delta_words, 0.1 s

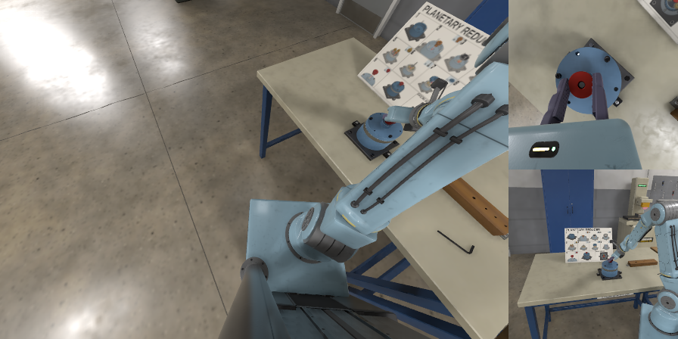R 490 441 407, 10 77 63, 99 1 -17, 34. Camera 1429, 0 90 43, 100 0 0

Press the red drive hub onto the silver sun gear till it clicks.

R right 1 down 9 near 1 tipnear 1 close 34
